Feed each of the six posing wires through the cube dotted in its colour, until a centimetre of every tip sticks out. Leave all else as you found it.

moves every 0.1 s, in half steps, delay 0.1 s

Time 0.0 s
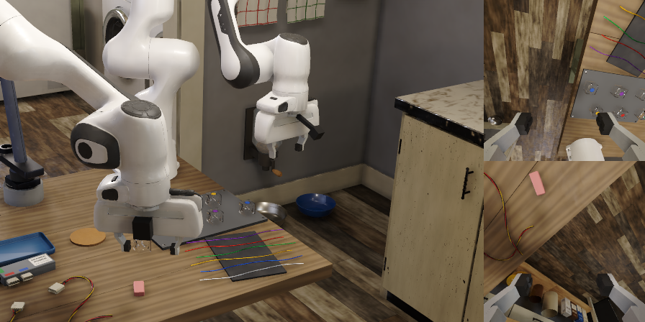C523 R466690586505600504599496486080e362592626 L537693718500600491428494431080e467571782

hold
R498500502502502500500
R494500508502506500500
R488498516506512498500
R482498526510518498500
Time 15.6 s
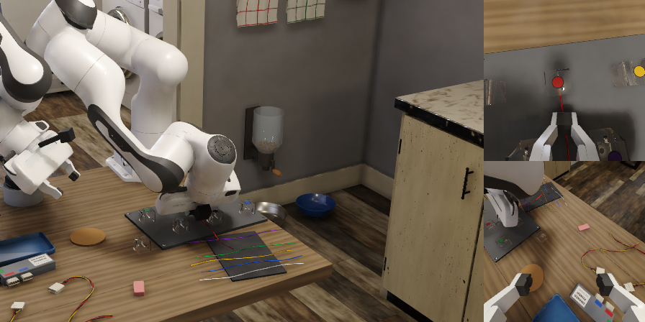C523 R416687647575564485480500402080e315579694 L478727700474581553590500544000e400618712

L494500508502502500500e490504506
L494500508e492506504
L494500508504500502500e498502500
L496500508e502502498
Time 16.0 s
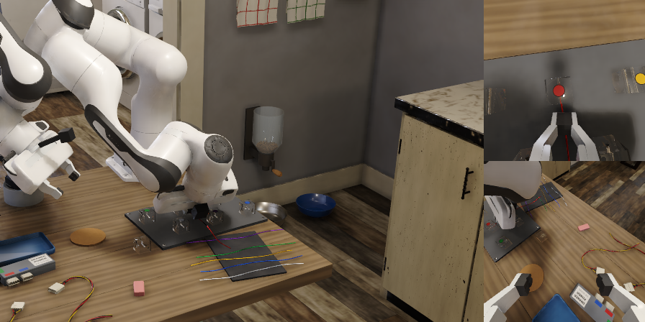C523 R416687647575564485480500402080e315579694 L477727702475580554590500543000e399619714

L496502506504500502500
hold
L500500500500500500516
L500498500
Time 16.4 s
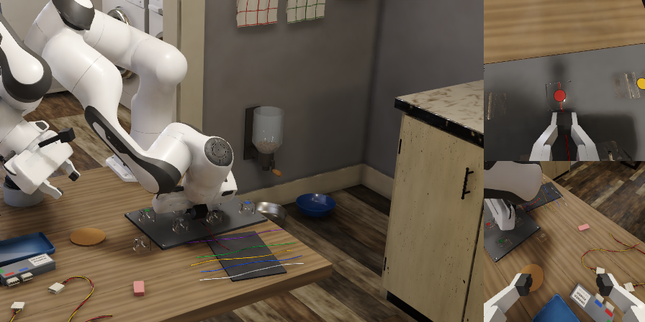C523 R416687647575564485480500402080e315579694 L476727702474579556590500543000e399619713

hold
hold
hold
L502500498
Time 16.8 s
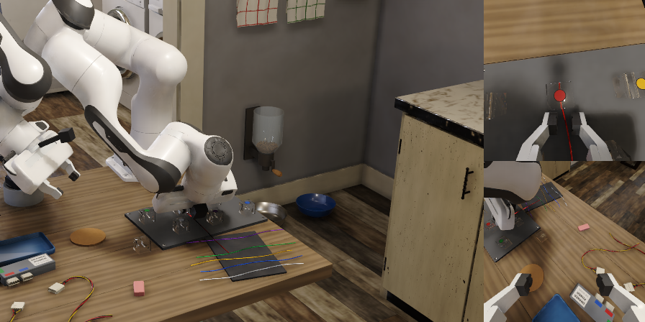C523 R416687647575564485480500402080e315579694 L476727702474579555590500543016e399619714

L504500494
L506500492
L506500490
L506500490
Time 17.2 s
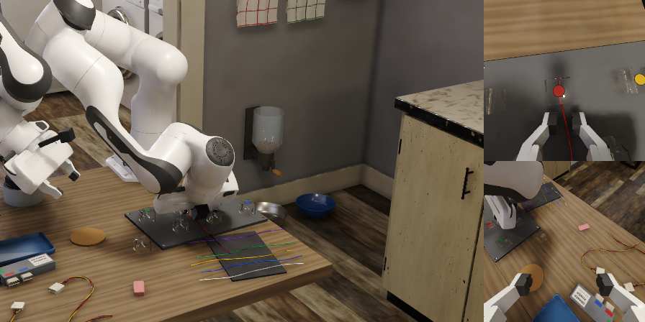C523 R416687647575564485480500402080e315579694 L477727701474579555590500543016e399619713

L506500492
L506502492
L504502492
hold
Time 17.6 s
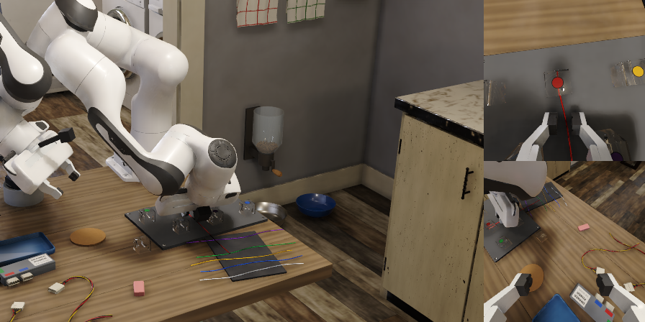C523 R416687647575564485480500402080e315579694 L479727699474579555590500543016e401619711

hold
hold
L500502500498492498500
L500504500494482496500
L500506502490476496500e502496500
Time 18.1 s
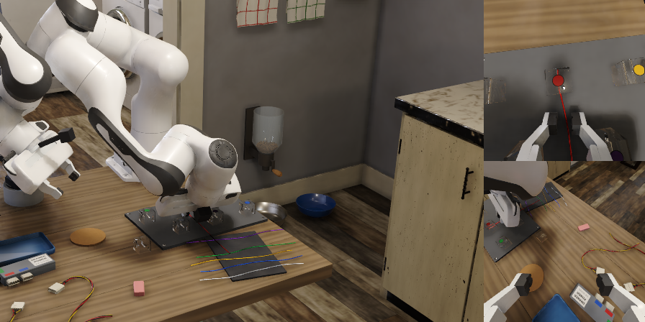C523 R416687647575564485480500402080e315579694 L479727699473580554589500545016e401619711

L500506502490474496495
L500504500492482496500
L502500498496492498500
L502500498500498498497
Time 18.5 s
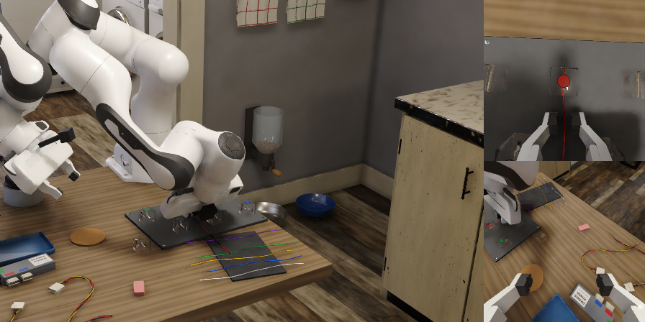C523 R416687647575564485480500402080e315579694 L479728699467584544580500560011e402618711

hold
L498500502500502500497
L496500504
L494500506
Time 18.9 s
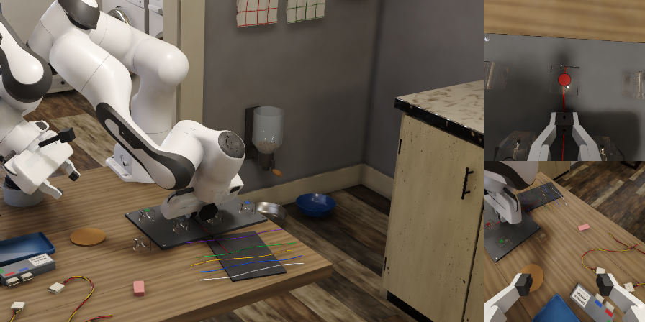C523 R416687647575564485480500402080e315579694 L479728699468584543580500560000e402618711

L494500508
L494500508
L494500510
L494500510
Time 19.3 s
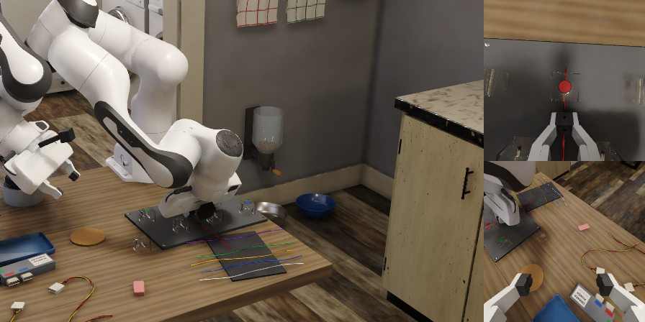C523 R416687647575564485480500402080e315579694 L478728700468584543580500560000e401617712

L494502510
L496502508
L496502506500500500516
hold
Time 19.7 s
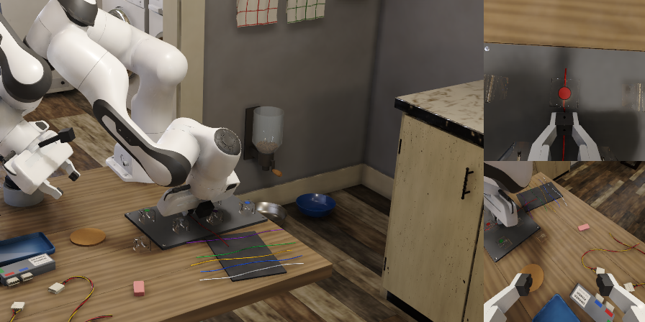C523 R416687647575564485480500402080e315579694 L477728702468584543580500560000e400617713

L498500502
hold
hold
hold
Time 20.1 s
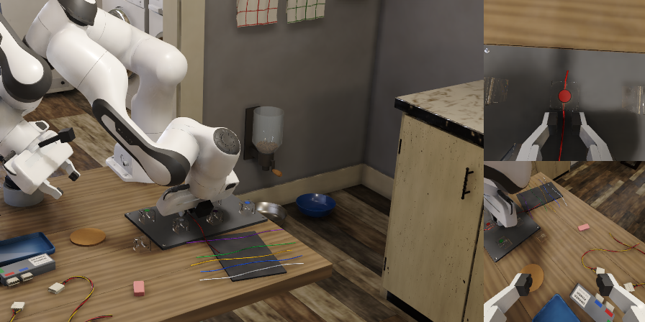C523 R416687647575564485480500402080e315579694 L476728702468584543580500560016e400616714

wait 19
L500496500
L502490500
L504482498500504502500e496498504
L508478496502508502500
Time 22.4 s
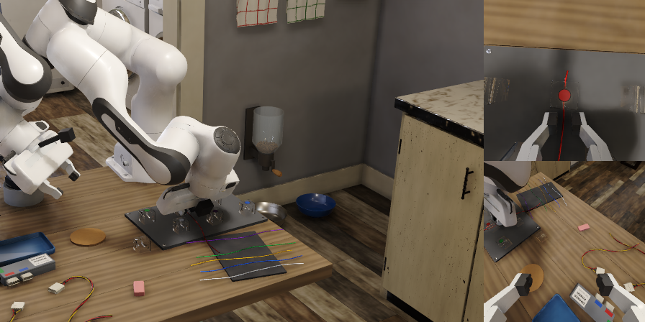C523 R416687647575564485480500402080e315579694 L477727702468584543580500560016e400616714

L516478492502516500500
L522480486502524500500
L528482482504532502500
L532486482504536502500
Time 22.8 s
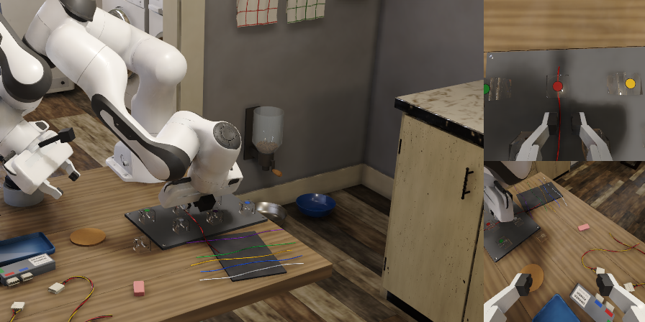C523 R416687647575564485480500402080e315579694 L480722700473584548587500550016e400615715

L534490482504536500500e498516492
L534492480504536500492e496520492
L534496480504536500500e498518492
L534498480502538500500e498516492
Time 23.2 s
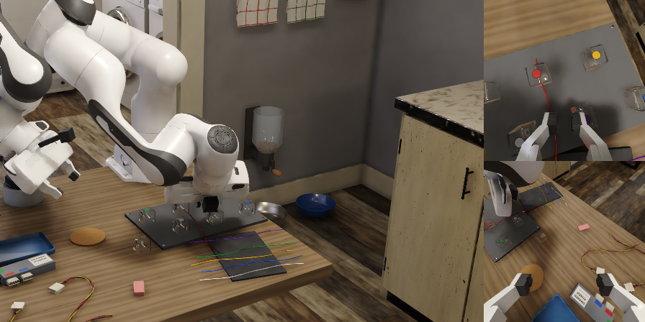C523 R416687647575564485480500402080e315579694 L487719696486582556597500523016e400618713

L534500480504538500500
L534502480504536500500
L534502480502536498500
L534500480502536498500e492518498
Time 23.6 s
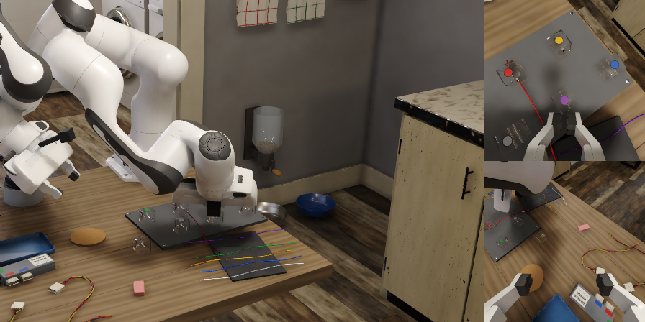C523 R416687647575564485480500402080e315579694 L495719692503580560600501494006e400621711

L534500480504538498500
L534502478502538498500
L534502478502536498500
L534500480502536496500
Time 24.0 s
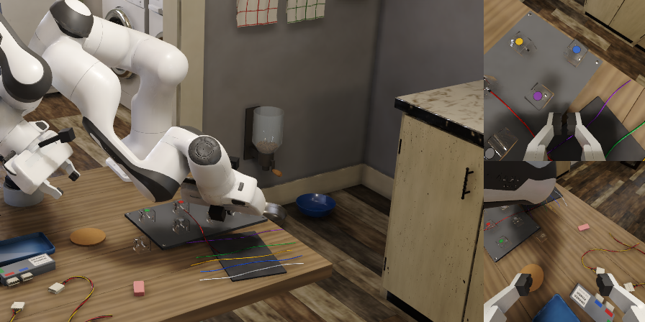C523 R416687647575564485480500402080e315579694 L503719687521579558594501466006e399624710

L534500478502538496500e492516500
L532500478502538498500e500506498
L532500478502536498500e504498498
L532500480502536496500e504500496
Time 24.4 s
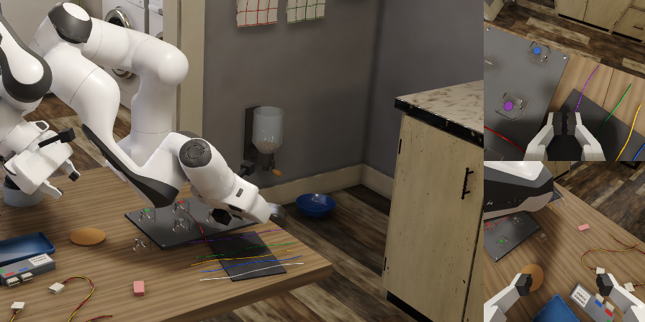C523 R416687647575564485480500402080e315579694 L511720682538577552580501440006e399626710

L532502478502538496500e502504496
L534502478500536496500e506504494
L534502480500536496500e510502492
L532502480500536496500e514500490
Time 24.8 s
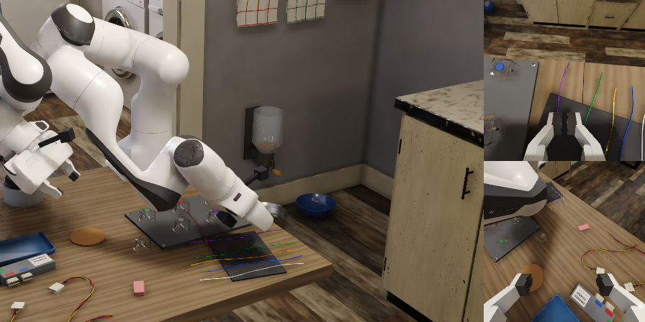C523 R416687647575564485480500402080e315579694 L518720677553575540560501420006e401627708

L530510480500536496500e518500486
L530518480500534496500e526502480
L526524484500530498500e530504478
L522526486500524498500e530506478
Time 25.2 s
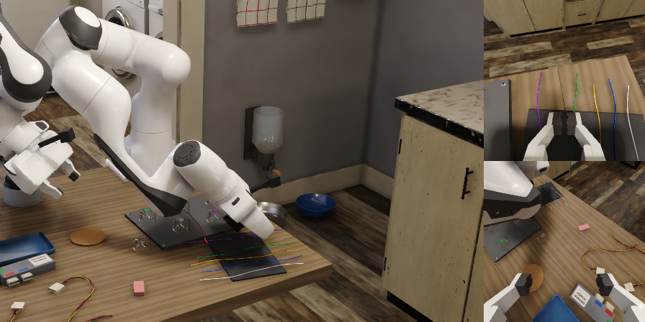C523 R416687647575564485480500402080e315579694 L525722673564573525536500407006e405627705

L516524492498516498500
L510516496498508498500
L504508498500504500500
L500502500500502500500
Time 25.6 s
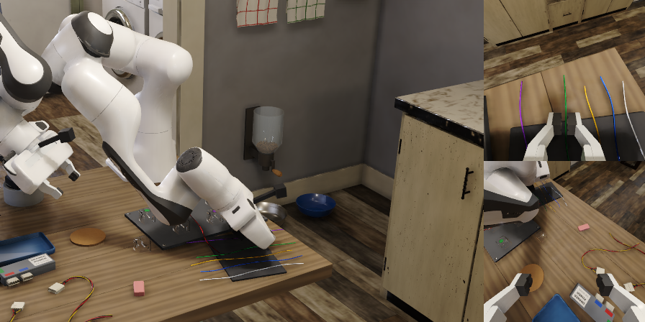C523 R416687647575564485480500402080e315579694 L529727670567572516523500403006e410628702

L500500500
hold
hold
hold
L504506500
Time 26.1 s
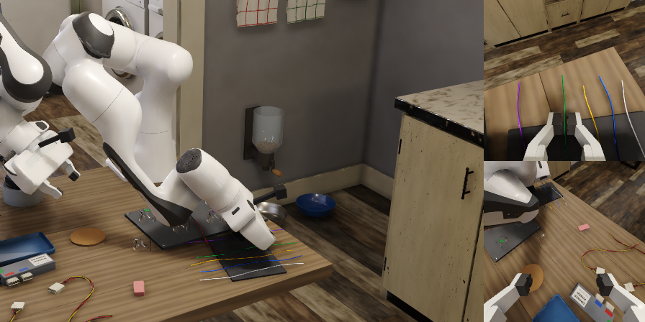C523 R416687647575564485480500402080e315579694 L529727670567572515522500402006e411628701

L506512502
L506518502
L506518498
L504512500
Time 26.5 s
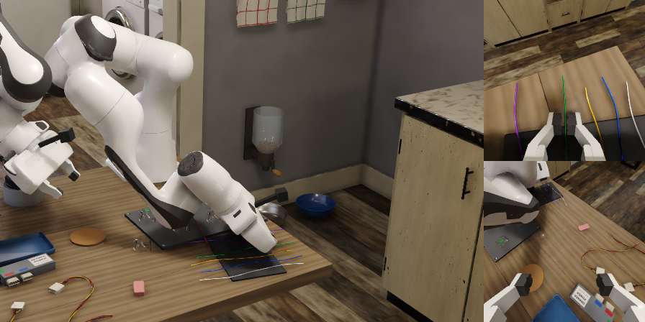C523 R416687647575564485480500402080e315579694 L530729671567572515522500402006e412630700

L500506500
L500504500
L502502500500500500497
hold
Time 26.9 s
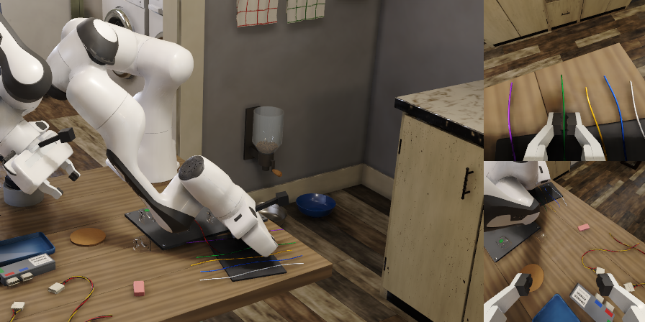C523 R416687647575564485480500402080e315579694 L530731670567572515522500402006e413631699

L502500500
hold
L500498500
L500490500
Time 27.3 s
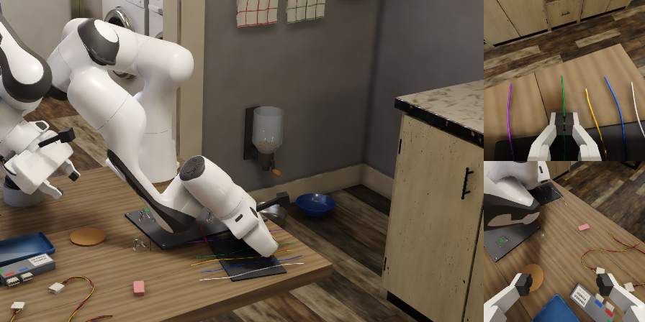C523 R416687647575564485480500402080e315579694 L531731670567572515522500402001e413631699

L500480500
L500466500
L498458500
L500462500
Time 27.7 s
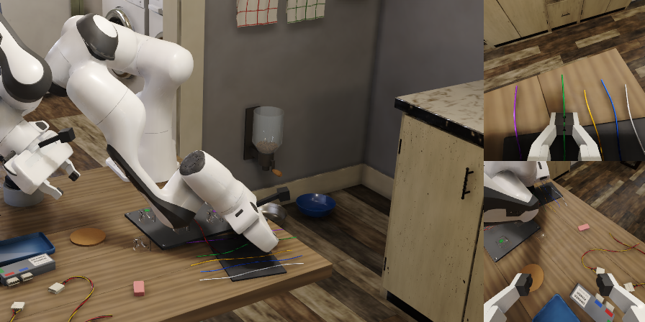C523 R416687647575564485480500402080e315579694 L530727671567572515522500402001e413628701

L500474500
L500488500
hold
hold
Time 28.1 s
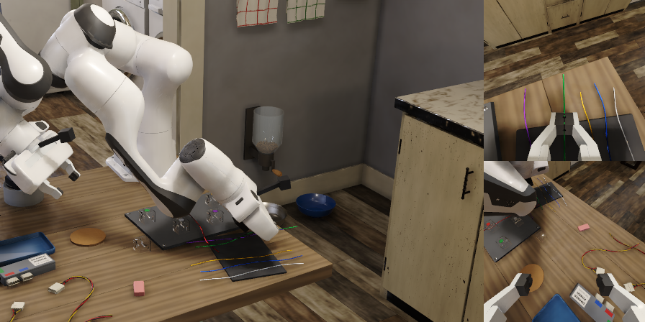C523 R416687647575564485480500402080e315579694 L530721671567572515522500402001e411624703

hold
hold
hold
hold
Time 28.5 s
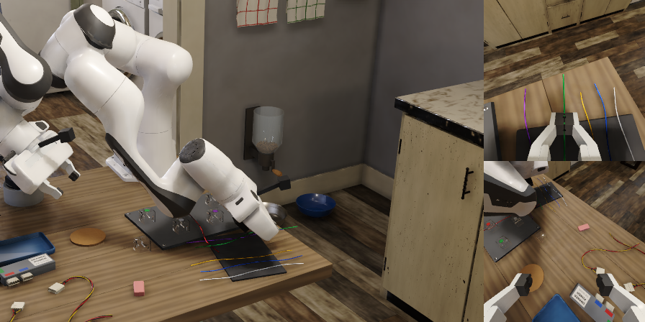C523 R416687647575564485480500402080e315579694 L530721671567572515522500402001e411624703

hold
hold
hold
hold
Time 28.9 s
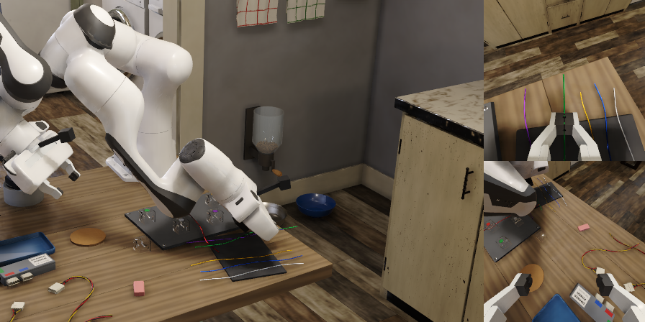C523 R416687647575564485480500402080e315579694 L530721671567572515522500402001e411624703

hold
hold
hold
hold
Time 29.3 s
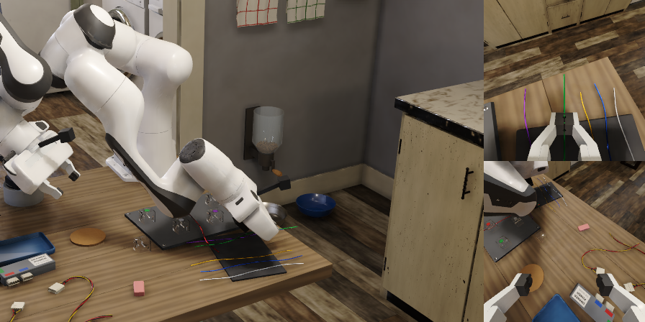C523 R416687647575564485480500402080e315579694 L530721671567572515522500402001e411624703

hold
hold
hold
hold
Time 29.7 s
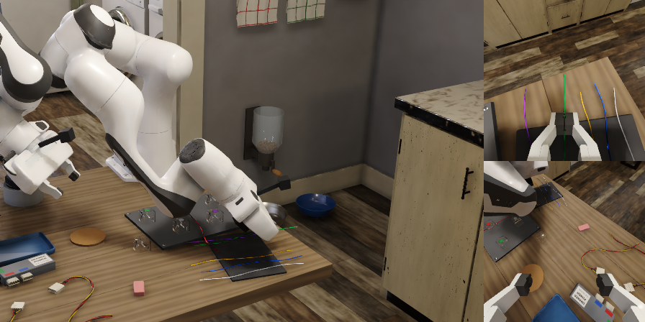C523 R416687647575564485480500402080e315579694 L530721671567572515522500402001e411624703

hold
hold
hold
hold
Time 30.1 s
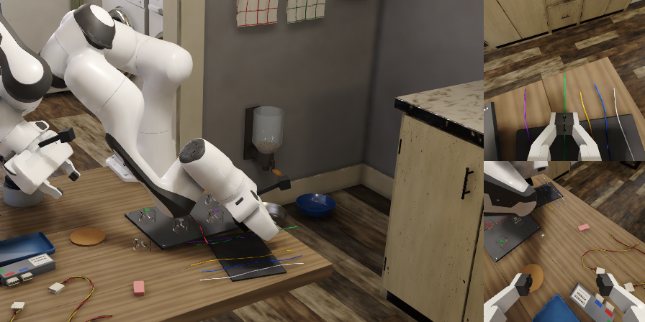C523 R416687647575564485480500402080e315579694 L530721671567572515522500402001e411624703

hold
hold
hold
hold
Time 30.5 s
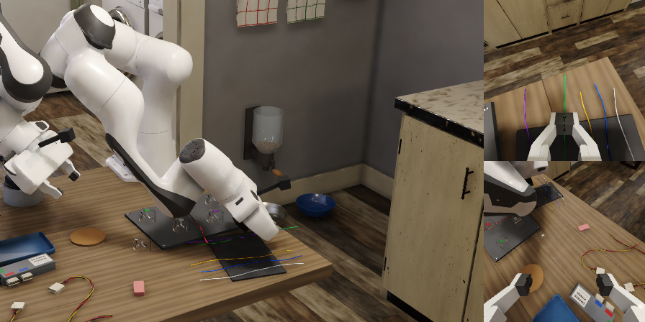C523 R416687647575564485480500402080e315579694 L530721671567572515522500402001e411624703

hold
hold
hold
L496498500500496500500
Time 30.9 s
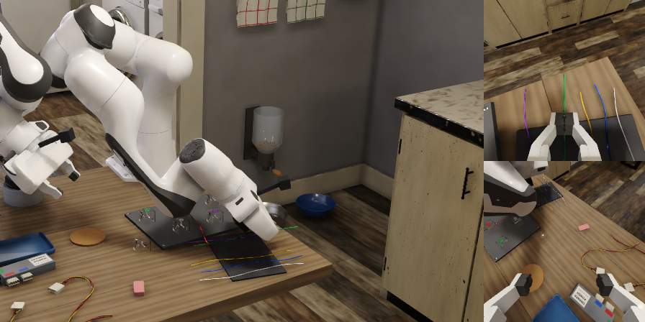C523 R416687647575564485480500402080e315579694 L530721671567572515522500402001e411624703

L488498502500490500500e480512508
L478496502500482502500e466518514
L470496504500474502500e462518517
L462494505500468502500e462516519
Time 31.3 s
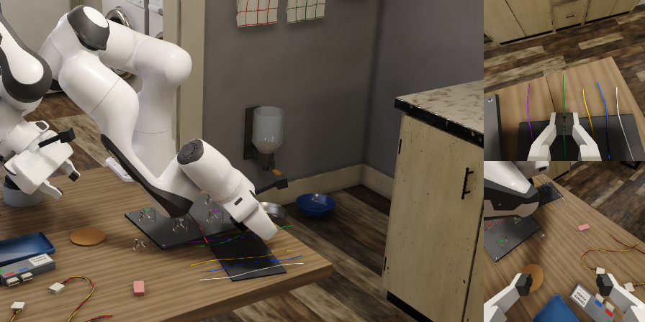C523 R416687647575564485480500402080e315579694 L528721671566573520530500405001e407626704

L456496507500464502500e468510520
L452496503500464502500e484492516
L454494505500462500500e492484512
L454496505500462502500e498482508
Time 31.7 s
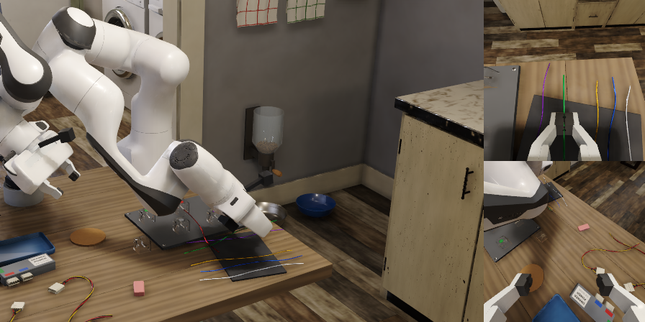C523 R416687647575564485480500402080e315579694 L518720672557574536554500416001e401628708

L452498505500462502500e508474504
L454498505500462502500e510476502
L456500505500462502500
L454502503498462502500
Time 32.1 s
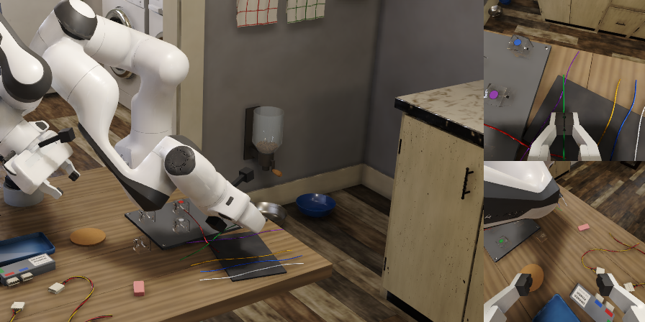C523 R416687647575564485480500402080e315579694 L508719674544574551576499435001e401623709

L454502503498462502500
L454500503500464502500
L454500505500462502500e506496498
L454502503498462502500e506496498
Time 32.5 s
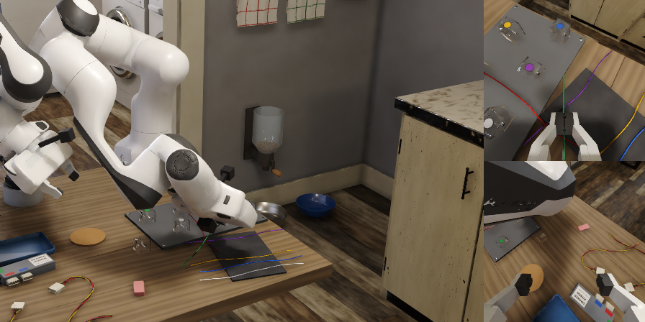C523 R416687647575564485480500402080e315579694 L498719674528575560591499459001e402622709

L454502503498462502500e510492496
L452502503498462504500e510488498
L454502503498462502500e510490498
L454502503500462502500e508488500
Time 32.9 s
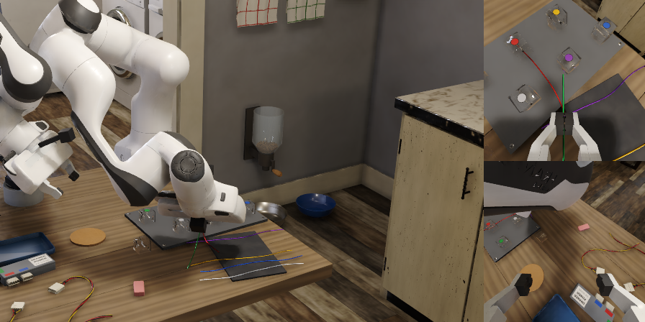C523 R416687647575564485480500402080e315579694 L487720675509576564599499487001e403620709

L454500503498462502500e508488500
L454500501498462502500
L454502501498462502500
L454504503498464502500
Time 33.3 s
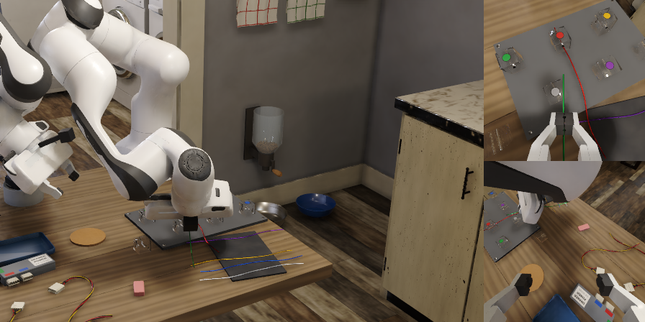C523 R416687647575564485480500402080e315579694 L477720676490577563599499517001e404618710

L456504503498466502500e498490506
L462512503500470500500
L468518506500474500500
L474524506498482500500
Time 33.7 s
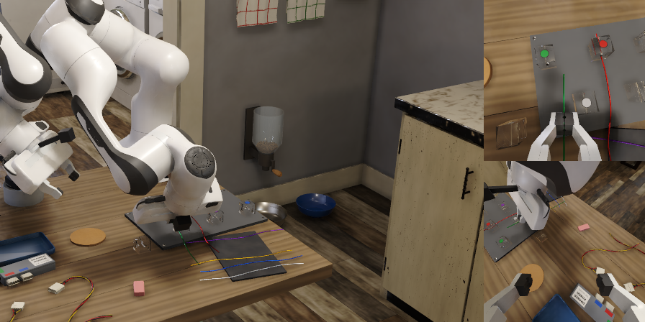C523 R416687647575564485480500402080e315579694 L468721677474578557591500542001e404615711

L482524504498488500500
L490518502500492500500
L496512502
L496506502
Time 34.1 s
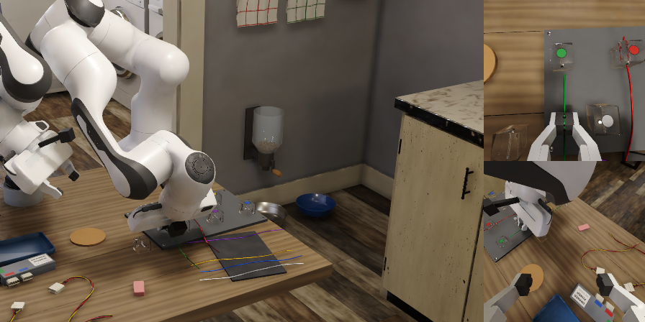C523 R416687647575564485480500402080e315579694 L463726678468578554586499552001e404616711

hold
hold
hold
hold
